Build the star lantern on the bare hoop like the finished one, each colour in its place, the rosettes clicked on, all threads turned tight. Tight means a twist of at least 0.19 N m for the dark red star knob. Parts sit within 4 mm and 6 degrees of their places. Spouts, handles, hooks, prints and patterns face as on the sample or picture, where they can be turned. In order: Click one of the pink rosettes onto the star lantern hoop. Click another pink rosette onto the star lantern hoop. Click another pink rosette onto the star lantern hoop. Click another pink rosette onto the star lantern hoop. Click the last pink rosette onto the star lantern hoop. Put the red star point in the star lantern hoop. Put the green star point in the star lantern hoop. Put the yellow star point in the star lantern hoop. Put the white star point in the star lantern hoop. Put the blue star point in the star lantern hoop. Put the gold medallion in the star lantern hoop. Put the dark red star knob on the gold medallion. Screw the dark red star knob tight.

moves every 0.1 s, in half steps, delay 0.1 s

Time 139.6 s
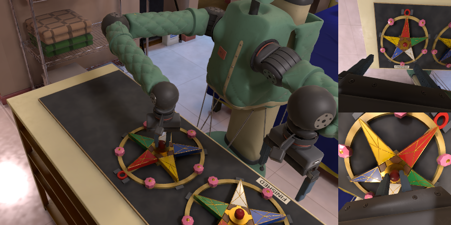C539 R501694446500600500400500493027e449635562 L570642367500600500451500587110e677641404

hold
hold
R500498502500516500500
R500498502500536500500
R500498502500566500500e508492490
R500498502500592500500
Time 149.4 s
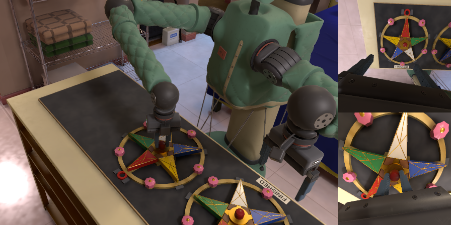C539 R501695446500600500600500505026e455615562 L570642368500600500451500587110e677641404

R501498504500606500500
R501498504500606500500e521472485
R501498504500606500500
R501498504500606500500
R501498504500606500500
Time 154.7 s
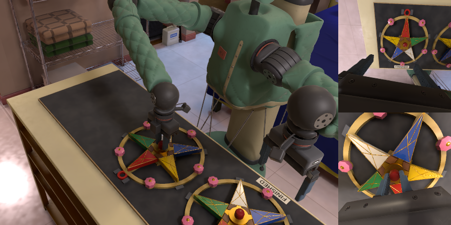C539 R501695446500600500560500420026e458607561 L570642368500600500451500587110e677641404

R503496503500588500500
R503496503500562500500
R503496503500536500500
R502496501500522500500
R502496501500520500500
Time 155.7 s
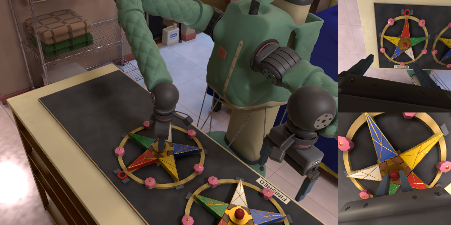C539 R501695446500600500488500401026e463598560 L570642367500600500451500587110e677641404

R502496501500518500500
R502496501500514500500
R502496501500510498500
R500496502500496500500
hold
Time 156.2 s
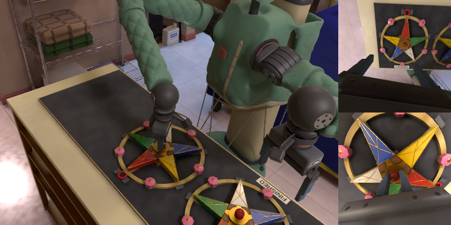C539 R501695446500600501475501403026e465596560 L570642367500600500451500587110e677641404

hold
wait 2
R501496504500506500490
R501496504500512500500
R501496504500512500500
hold
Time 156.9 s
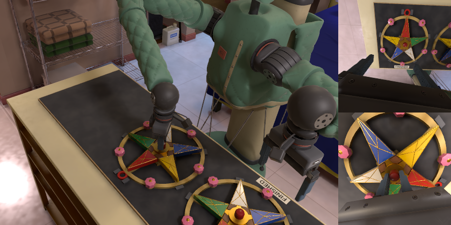C539 R501695446500600501475500403026e465596560 L570642367500600500451500587110e677641404

hold
hold
hold
R500496502500508500500
R500496502500516500500
hold
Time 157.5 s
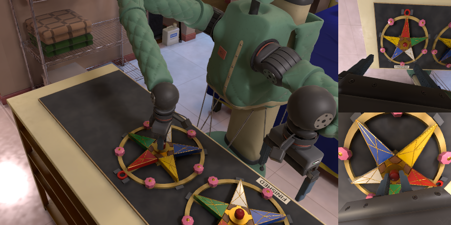C539 R501695446500600501471500404026e465596560 L570642367500600500451500587110e677641404

hold
hold
R500496502500502500511
hold
hold
hold
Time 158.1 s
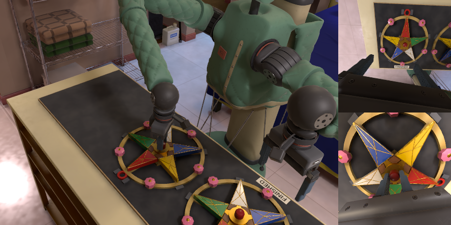C539 R501695446500600501466500406036e465595560 L570642367500600500451500587110e677641404

R501492504
R501482504
R501464504
R501448504
R506434515
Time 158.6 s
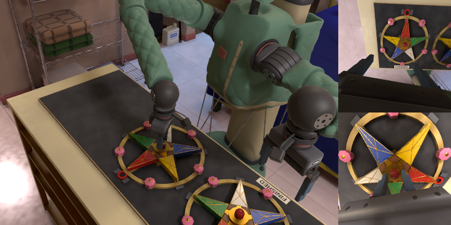C539 R501691446500600501465501406037e466594561 L570642367500600500451500587110e677641404

R512426532
R519422555
R525428576
R529438588
R533454593
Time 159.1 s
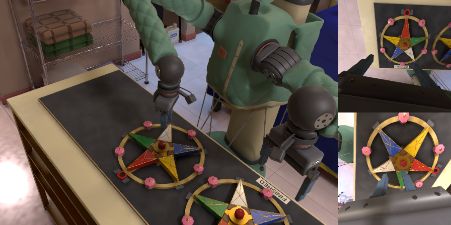C539 R505674456500600500465500406037e465582572 L570642368500600500451500587110e677641404

R529472586
R523486571502500501500
R518496549
R511498528
R505498513
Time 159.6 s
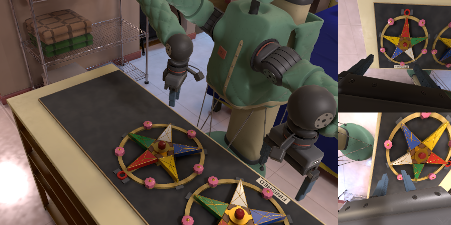C539 R511667475499600501465500406037e464574586 L570642368500600500451500587110e677641404

hold
R501498504
hold
hold
hold
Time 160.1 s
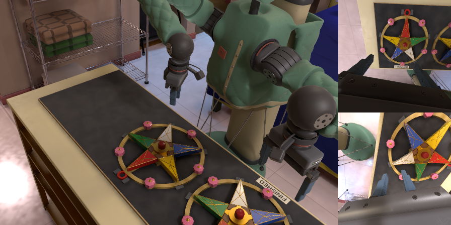C539 R511667477499600501465501406037e464573587 L570642367500600500451500587110e677641404

hold
hold
hold
hold
hold
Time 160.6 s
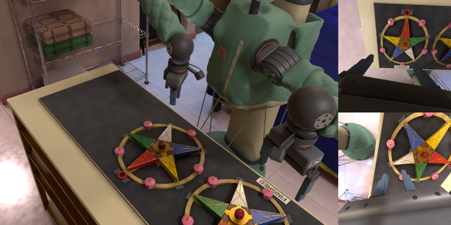C539 R511667477499600501465501406037e464573587 L570642368500600500451500587110e677641404

done
